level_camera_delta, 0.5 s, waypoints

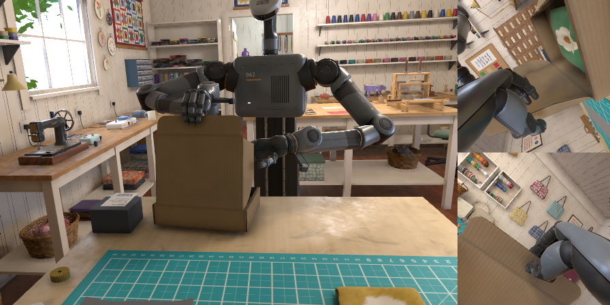R -98 151 1005, -14 70 -70, -14 -72 -68, 0, tips 17 37 123, 24 53 125, 6 52 124, -13 53 121. L 58 284 989, -49 14 -86, 87 0 -50, 40, tips 17 -19 124, 26 -75 125, 6 -75 124, -15 -76 121. Base. Camera 470, -1 24 97, 100 4 0

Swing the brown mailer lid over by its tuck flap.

R501503507470500506500t504523491i499487495m500495497r500497499 L500500500500500500501t500500500i500500500m500500500r500499500 B500500500
